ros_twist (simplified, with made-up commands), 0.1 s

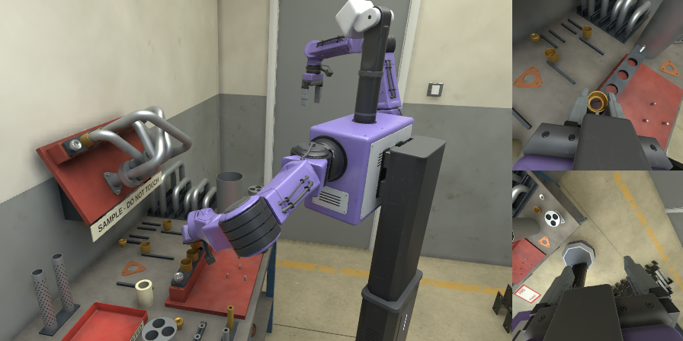R 468 -379 1267, 0 0 -100, 0 -100 0, 94. L 418 338 912, 64 -36 -67, -49 -87 -1, 34. Base. Camera -348 932 1523, 61 -71 -36, -75 -66 2

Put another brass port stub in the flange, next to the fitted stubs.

right_twist: {linear: {x: 0.000, y: 0.000, z: 0.000}, angular: {x: 0.00, y: 0.00, z: 0.00}}
right_gripper: {position: 0.094}
left_twist: {linear: {x: -0.016, y: -0.009, z: -0.016}, angular: {x: 0.02, y: 0.06, z: 0.00}}
left_gripper: {position: 0.024}
cmd_vel: {linear: {x: 0.000, y: 0.000}, angular: {z: 0.00}}
